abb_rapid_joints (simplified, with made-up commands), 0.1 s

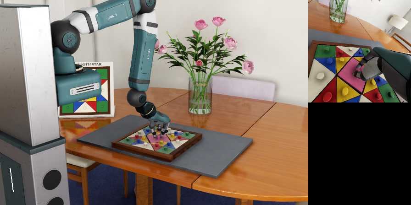R joints 8 65 127 -51 27, 477 -31 749, 13 25 -96, 87 -49 -1, 3, tips 16 34 124, 16 59 125, 7 45 65. Torso joints 703. Base. Camera -628 -1034 1338, 70 65 -29, 68 -73 -1
MoveAbsJ [8.2,65.2,126.7,-51.2,26.5], v10, fine, tool0;
g_MoveTo 2.8;
Set_thumb [15.6,33.9,124.1];
Set_index [15.9,58.5,125.4];
Set_middle [6.7,44.9,64.5];
Set_torso [703.1];
Set_base [0.0,0.0,0.0];

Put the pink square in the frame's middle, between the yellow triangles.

MoveAbsJ [8.2,65.2,126.7,-51.2,26.6], v10, fine, tool0;
g_MoveTo 0.2;
Set_thumb [15.6,36.9,123.1];
Set_index [15.9,55.5,124.4];
Set_middle [6.7,44.9,64.4];
